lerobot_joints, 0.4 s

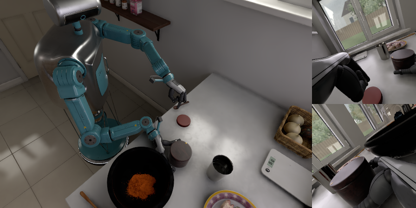R joints 16 27 -10 99 -47 -71 157, 561 -481 24, 93 -30 -23, -31 -95 0, 96, tips 15 -31 112, 21 123 113, 4 125 114. L joints 95 -13 -93 57 54 -33 64, 574 -257 127, 10 -47 -88, -82 47 -34, 0, tips 21 -45 81, 17 -48 124, 6 -44 74. Torso joints 293. Camera 405 -809 773, 6 66 -75, 100 -4 5
{"right_j1.pos": 15.9, "right_j2.pos": 26.6, "right_j3.pos": -10.1, "right_j4.pos": 98.5, "right_j5.pos": -46.9, "right_j6.pos": -71.4, "right_j7.pos": 156.7, "right_grip.pos": 100, "right_thumb_x.pos": 15.2, "right_thumb_y.pos": -30.6, "right_thumb_z.pos": 112.0, "right_index_x.pos": 21.1, "right_index_y.pos": 123.4, "right_index_z.pos": 112.6, "right_middle_x.pos": 3.9, "right_middle_y.pos": 124.5, "right_middle_z.pos": 113.8, "left_j1.pos": 94.8, "left_j2.pos": -12.7, "left_j3.pos": -92.9, "left_j4.pos": 57.1, "left_j5.pos": 54.0, "left_j6.pos": -32.8, "left_j7.pos": 64.1, "left_grip.pos": 0, "left_thumb_x.pos": 20.8, "left_thumb_y.pos": -44.7, "left_thumb_z.pos": 80.7, "left_index_x.pos": 17.3, "left_index_y.pos": -48.1, "left_index_z.pos": 124.2, "left_middle_x.pos": 6.3, "left_middle_y.pos": -43.6, "left_middle_z.pos": 74.5, "t1.pos": 292.6}

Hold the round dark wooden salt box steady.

{"right_j1.pos": 16.0, "right_j2.pos": 28.5, "right_j3.pos": -9.2, "right_j4.pos": 97.1, "right_j5.pos": -44.5, "right_j6.pos": -67.3, "right_j7.pos": 156.8, "right_grip.pos": 100, "right_thumb_x.pos": 15.2, "right_thumb_y.pos": -30.3, "right_thumb_z.pos": 112.4, "right_index_x.pos": 21.0, "right_index_y.pos": 123.5, "right_index_z.pos": 112.6, "right_middle_x.pos": 3.9, "right_middle_y.pos": 124.7, "right_middle_z.pos": 113.7, "left_j1.pos": 94.9, "left_j2.pos": -12.7, "left_j3.pos": -92.9, "left_j4.pos": 57.1, "left_j5.pos": 54.1, "left_j6.pos": -32.8, "left_j7.pos": 64.0, "left_grip.pos": 0, "left_thumb_x.pos": 21.3, "left_thumb_y.pos": -45.2, "left_thumb_z.pos": 80.7, "left_index_x.pos": 17.3, "left_index_y.pos": -48.2, "left_index_z.pos": 124.2, "left_middle_x.pos": 6.4, "left_middle_y.pos": -43.6, "left_middle_z.pos": 74.4, "t1.pos": 292.5}
